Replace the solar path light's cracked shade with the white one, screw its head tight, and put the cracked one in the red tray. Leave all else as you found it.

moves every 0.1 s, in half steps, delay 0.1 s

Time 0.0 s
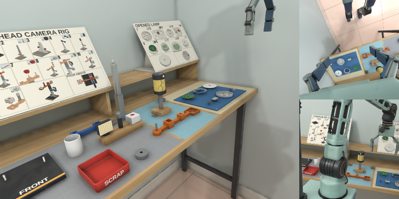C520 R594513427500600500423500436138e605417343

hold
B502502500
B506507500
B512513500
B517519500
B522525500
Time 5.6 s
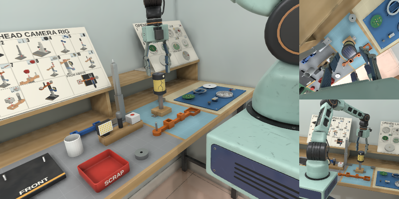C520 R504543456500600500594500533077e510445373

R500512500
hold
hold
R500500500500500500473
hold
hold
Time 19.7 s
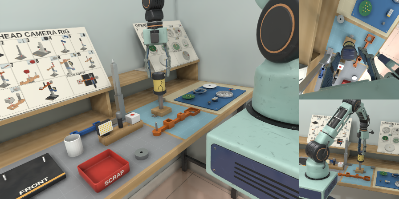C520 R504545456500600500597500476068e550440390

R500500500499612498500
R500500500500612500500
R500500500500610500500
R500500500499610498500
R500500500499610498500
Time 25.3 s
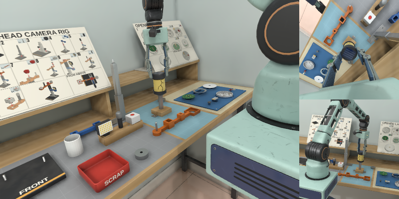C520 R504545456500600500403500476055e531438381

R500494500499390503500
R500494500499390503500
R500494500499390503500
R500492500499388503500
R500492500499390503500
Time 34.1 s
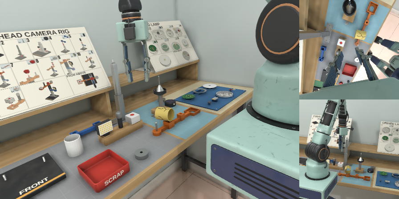C520 R482540413500600501598500480049e543425366

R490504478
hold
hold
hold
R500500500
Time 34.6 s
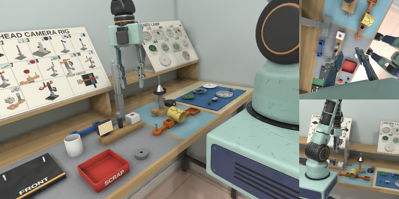C520 R480541407500600500598500480049e542425365

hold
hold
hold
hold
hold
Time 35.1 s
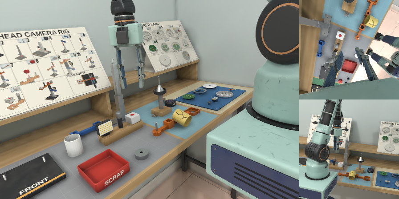C520 R480541407500600500598500480049e542425365

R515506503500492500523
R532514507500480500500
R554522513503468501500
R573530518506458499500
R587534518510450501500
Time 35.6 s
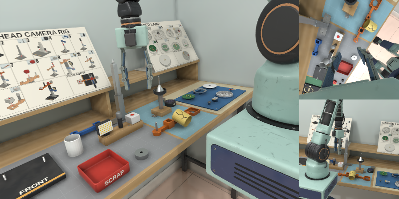C520 R489545409500600502600500498072e547424365

R593536520513444502500
R594536522513444502500
R591538521511444503500
R575534517509454504500
R561530513507464505500e547504512
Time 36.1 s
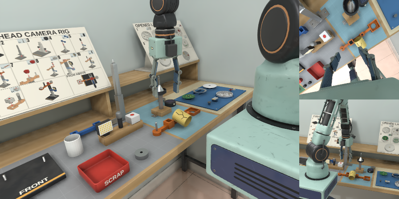C520 R511554415495599510590500543072e556422362

R551530512506468503500e561512525
R548542511507470505500e569522538
R541560511509476507500e562530550
R526562505510484508500e540530548
R511548503507492508500e510520533
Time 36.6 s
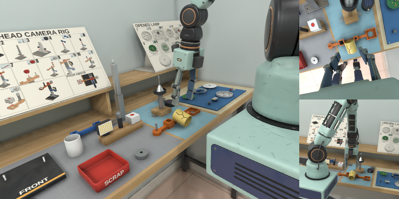C520 R526567418485598515572500569072e574428373

R502526499505496504500e494510517
R500510500e494502506
Re496498500
hold
hold
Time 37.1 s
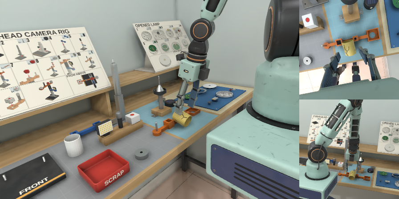C520 R527572418482597518570500571072e573430375

R499510503
R497524506e489514525
R493538509e477520536
R492546510
R492542507
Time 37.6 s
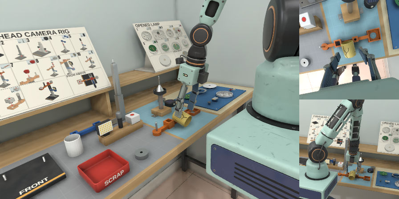C520 R526578420482597517570500571072e568433382

R494532506
R498516504
R499506503
hold
hold
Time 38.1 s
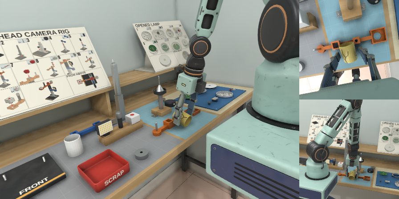C520 R525584421482597518570500571072e559435385

R499500498500500500477
hold
hold
hold
hold
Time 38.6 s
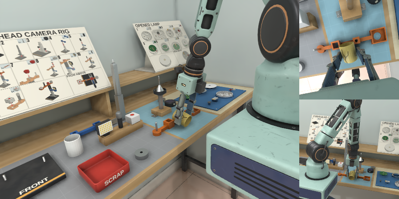C520 R525584421482597518570500571050e559435385

R500488500
R500468500
R500442500499502498500
R496418498498500497500
R486404487495500496500e574478445
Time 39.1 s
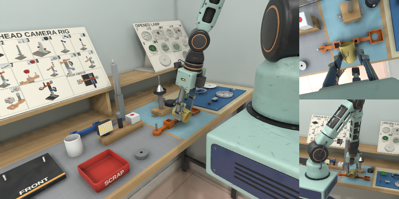C520 R525575421483597517571499571050e574432378

R470402473491500493500e560486451
R455412459490500492500e529488462
R441432447491500493500
R428456436491500493500
R420476426490500492500
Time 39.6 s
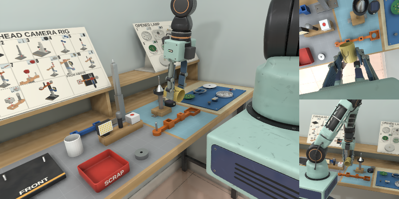C520 R514553410490599511571499570050e577426368

R417492426490500492500
R417500426489502493500
R419504425489502493500
R419506425491500493500
R419506425494500494500
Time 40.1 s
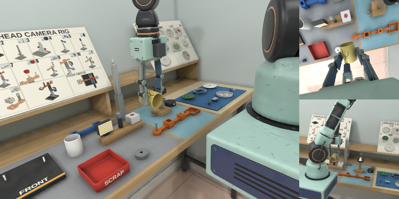C520 R493551392497600503572500570050e563427373

R419504425e423510510
R418506427497502499500e425510502
R417508426
R421524428
R428542433
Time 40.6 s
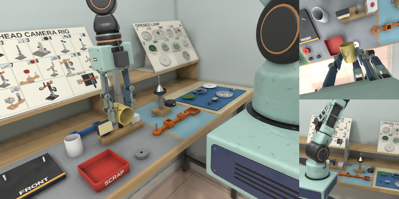C520 R471553371501600500572499569050e541431376

R444564447
R461580465
R480576482
R493556492
R500530500
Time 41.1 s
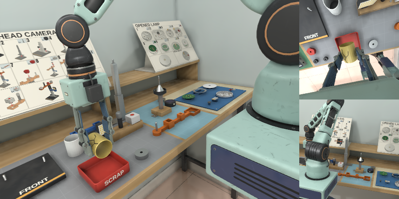C520 R457572359501600500572499569050e518443379

R501512502
R500502500
hold
hold
R501508502
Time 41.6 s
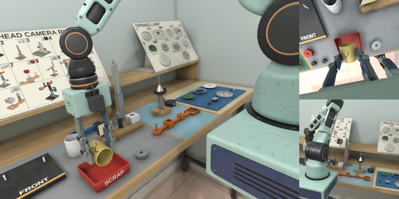C520 R457574359500600500572500569050e518444379

R502524503
R502536503
R501540502
R500536500
R500530500
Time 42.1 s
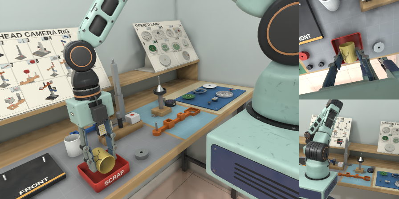C520 R457583359500600500572500569050e513449381

R501518502
R500506500
hold
hold
R499502498500500500512
hold
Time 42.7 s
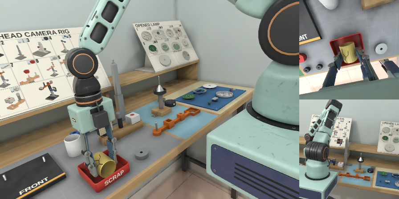C520 R458585360500600500572500569050e512450381

hold
hold
hold
hold
R500484500500500500509
R500464500
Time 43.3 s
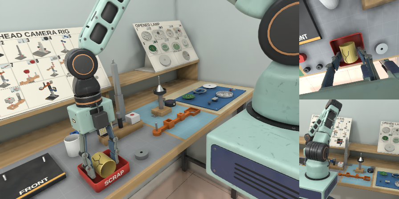C520 R457585359500600500572500569062e512450381

R498438504500502500500
R493420509500506500500
R482412517500516500500
R469416530499528498500
R451432547499544498500
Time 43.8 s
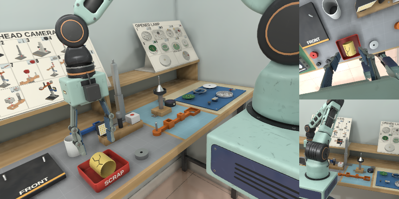C520 R455565362500600500578500563071e521441378

R436454561500556500500
R428476567500562500500
R425492569500566500500
R425508569500566500500e448548514
R430522566502560499500e448554514
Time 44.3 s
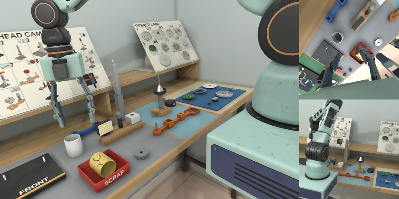C520 R437557379500600499599500512071e516445378

R447544552503546501500
R464560533503532501500
R484556516501516502500
R494540506
R499520503
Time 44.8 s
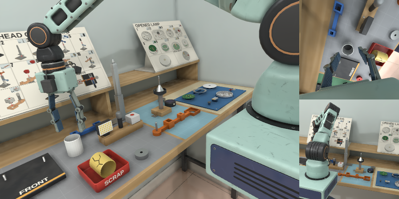C520 R427569389501600499598499481071e504458382

R499506498501500502500
hold
hold
R497520499
R493540500
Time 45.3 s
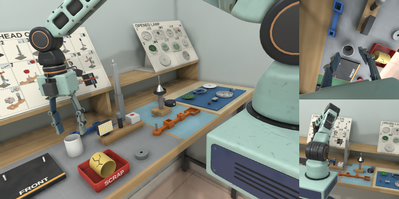C520 R426572389500600500598500481071e503460382

R494554501
R497554502
R500544500
R502532499
R502516499
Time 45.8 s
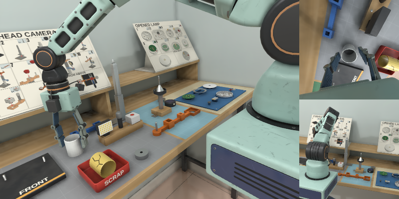C520 R425584389500600500598500481071e500466383

hold
hold
R500500500500500500477
hold
hold
hold
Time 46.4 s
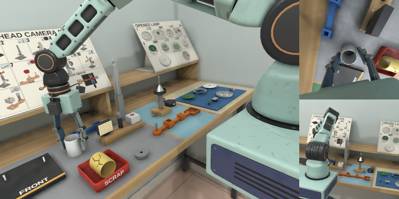C520 R426585389500600500598500481053e499467383

R500496500
R500482500
R500462500
R502434503
R510414508
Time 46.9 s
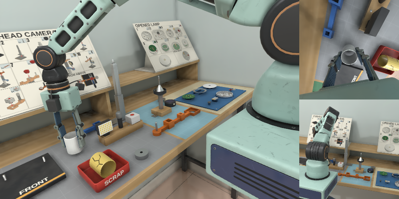C520 R426579389500600500598500481050e502463382

R520404518
R532404527
R545414541
R556426548
R566440557
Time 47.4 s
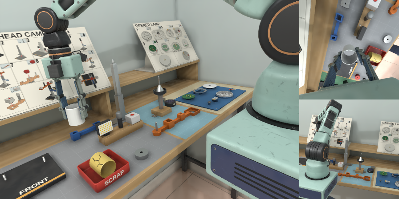C520 R434555396499600500598501481050e515448382

R571454563
R576466567e565476515
R579474567
R580478569
R580478569
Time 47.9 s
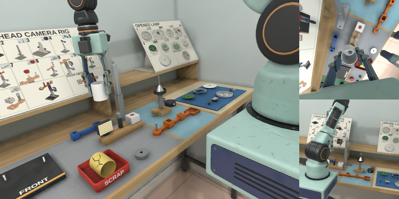C520 R452544412500600500598500481050e530442385

R580480569
R580478569
R580478569
R580478569
R579478567
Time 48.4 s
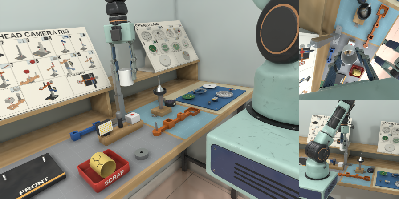C520 R474538431500600500598500481050e544438386

R577480568
R580482569
R580488569502500499500
R569512559504500500500
R555542547506500499500
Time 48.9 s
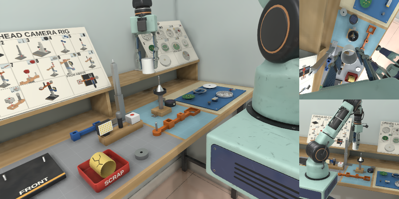C520 R498534451500600500598500481050e556439389

R531570526512500497500
R511584507519500496500e499504505
R501570497519500496500
R498546497512500497500
R499522498
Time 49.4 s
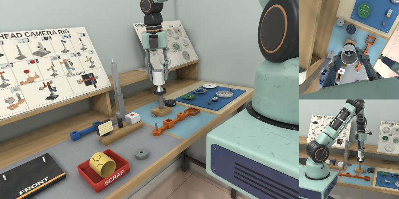C520 R504551456502599512598500481050e556441391

hold
hold
hold
R500506500
R500510500
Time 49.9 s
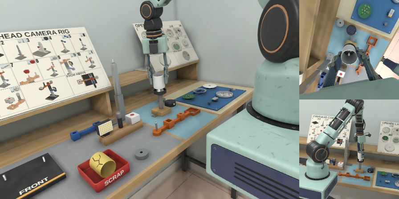C520 R504553456502599513598500481050e556441391

R500512500
R500510500
R501508497
R500506496
hold
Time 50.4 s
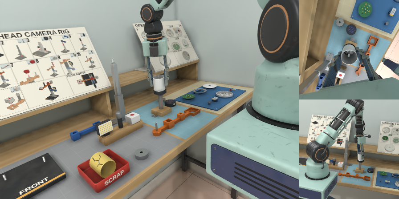C520 R504556455503599513598500481050e555442392

R499502498497500499500
R500504500491500501500
R499508503486500504500
R500510504484500505500
R500508504484500505500
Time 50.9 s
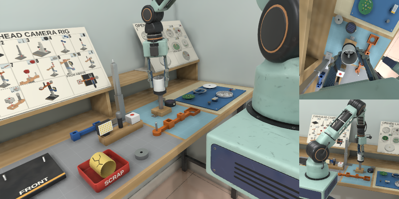C520 R504557456501600504598500481050e557446396

R501504502
R500502500
R499500498500500500500
hold
hold
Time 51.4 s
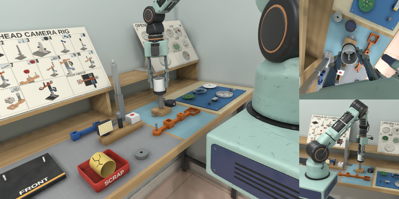C520 R504558456500600500598500481050e558448398

R499500498500500500521
hold
hold
R501500502
hold
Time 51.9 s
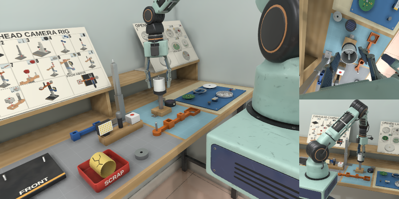C520 R504558456500600500598500481071e558448398

hold
hold
R506494510
R515492526
R529500550500498500500
R541514571500496500500
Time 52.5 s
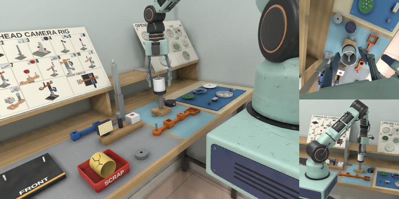C520 R506557460500600500598500481071e559451400

R546534579500496500500
R544554576502496499500
R530576552502496499500
R512586525
R502572508
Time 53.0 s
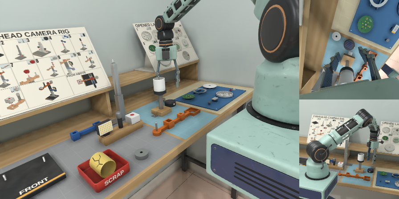C520 R517571477500600499599500485071e560467410

R499550503
R500524500
hold
hold
hold
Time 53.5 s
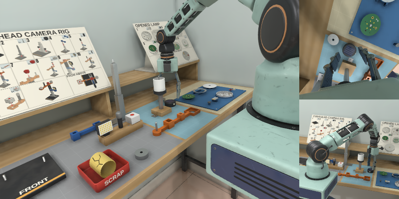C520 R517580478500600500599500485071e559470412

R502510499
R502522499
R502528499
R500528500
R500524500
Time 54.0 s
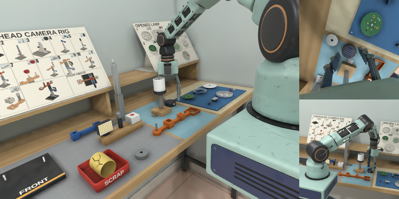C520 R517584478500600500599500485071e559472413

R500520500
hold
R500502500
hold
hold
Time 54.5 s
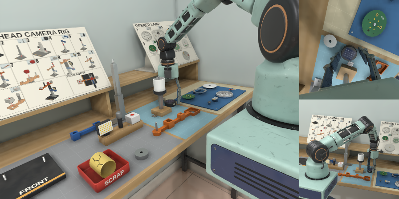C520 R517588478500600500599500485071e559474413

R500500500500500500478
hold
hold
hold
hold
hold
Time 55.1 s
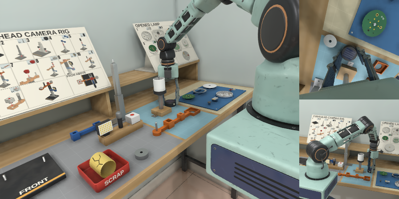C520 R517588478500600500599500485055e559474413

R500492500500500500493
R500476500500500500504
R500452500
R500430500
R500414500
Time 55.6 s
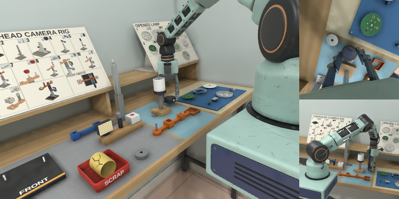C520 R517581478500600500599500485055e559471412

R500404500498498501500
R496400493498494501500
R490404483500484500500e508456474
R482410469499472498500e509456472
R474418455499460498500
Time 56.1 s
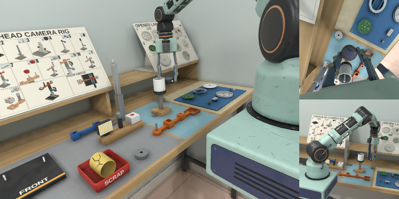C520 R516555475500600501600500493055e561458406

R464428442500450500500
R460440435498444501500
R466456441498448501500
R470476453498456501500
R481498467497470499500
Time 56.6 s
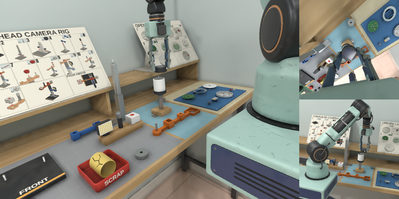C520 R506538460500600501592500539055e563446396

R490518483497484499500
R494524494
R499514498
hold
hold
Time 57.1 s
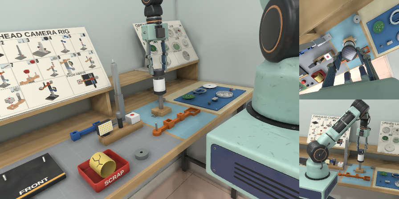C520 R504541456500600499587500549055e563446396

hold
R501504502
R501508502
R501510502
R500510500
